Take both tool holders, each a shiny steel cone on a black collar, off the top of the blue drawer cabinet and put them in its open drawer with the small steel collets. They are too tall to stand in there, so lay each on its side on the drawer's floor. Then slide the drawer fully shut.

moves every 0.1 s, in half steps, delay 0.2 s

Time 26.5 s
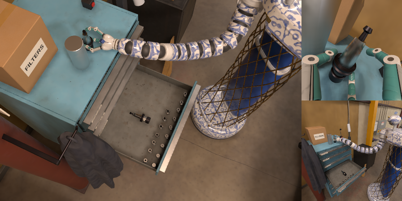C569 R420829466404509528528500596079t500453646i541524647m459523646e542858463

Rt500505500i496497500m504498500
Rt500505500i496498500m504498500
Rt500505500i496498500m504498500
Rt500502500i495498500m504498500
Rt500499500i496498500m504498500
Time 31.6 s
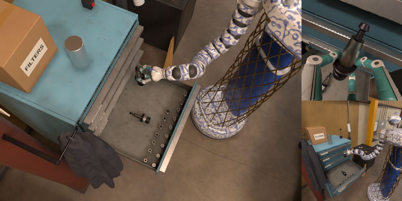C569 R492894441414548516531525592037t500462646i505513640m476516645e581907466

R542648514476498465500
R540646513476498461500
R538640512475498457500e520538524
R535634509475496452500
R532626507474496449500
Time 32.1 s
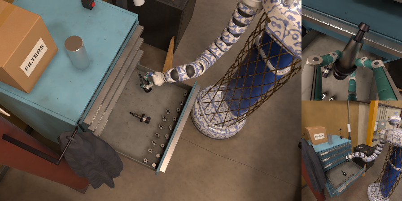C569 R499922444426566508536530589038t500462646i505513641m476516645e588918471

R530616506475494448500
R526608505475494448500
R526604505477494448500
R524602504477494448500e469500511
R524600504478494451500e467500510
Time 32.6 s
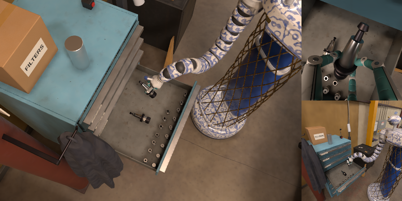C569 R504950445453588494544529585037t500463646i505513641m476516645e588922475

R523602503481494459500
R519606502484496467500
R515606500
R509596500
R509576500495500496500
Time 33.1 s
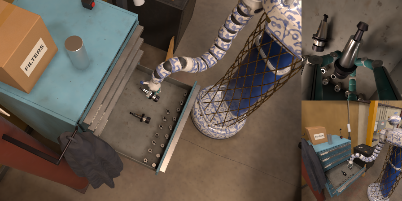C569 R508974446481597482549525583037t500463646i506513641m477517645e582924477

R507554499
R507538499
R507530499
R506524501
R504518500
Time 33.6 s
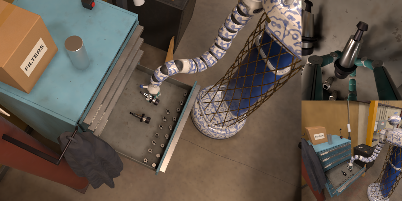C569 R509989446484597480550525583037t500463646i506513641m477517645e582930479

R504514500
hold
R504502500m522482486
hold
hold
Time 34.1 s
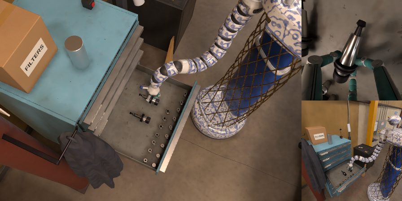C569 R509993446484597479550526583036t500462646i507513642m480516644e583932480

R505502498t500516495i489490492m513489494
Rt500502500i499499500m501499500
Rt500498500i502501500m498501500
Rt500496500i503502500m497502500
Rt500492500i514506501m489504501
Rt500482500i533515503m478509502
R503500499t500481499i532511503m475509501
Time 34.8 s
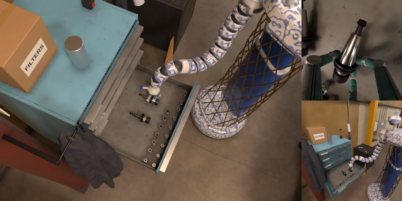C569 R509993446484597479550526583043t500459646i510515642m478519644e583933480

Rt500485499i521506502m479507501
Rt500501500i508500501m494501501
Rt500508501m502498501
Rt500511500m505497500
Rt500507500
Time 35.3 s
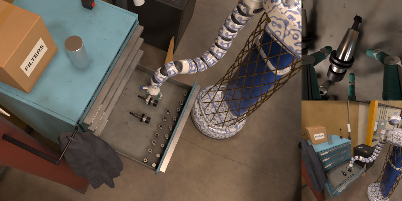C569 R509994446484597479550526583094t500439646i542526646m452528646e583933480

Rt500507500
hold
Rt500507500
Rt500507500
R504500500500498500500t500507500
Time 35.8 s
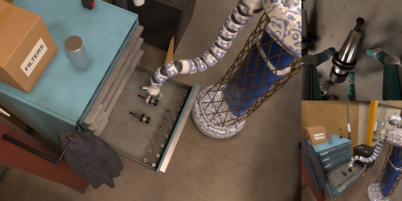C569 R509994445484597479550526583085t500447647i543525647m457525646e583933480

Rt500507499
R503498499500496500500t500503499
R502498501502494501500
R504498502502490501500t500503500
R504498500500488500500
